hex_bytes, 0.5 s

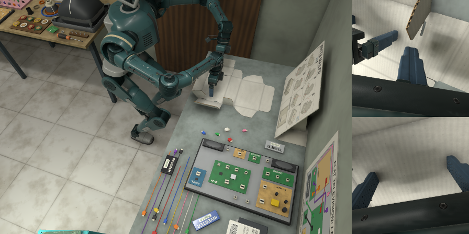R 133 1141 1005, 0 100 0, 34 0 94, 109. L 170 1083 1123, -13 92 -37, 32 39 86, 0. Base. Camera 1876, -6 81 58, 100 7 0

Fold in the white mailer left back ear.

8008008008008008000003D6B0478F42B81F7FFFF5800800800
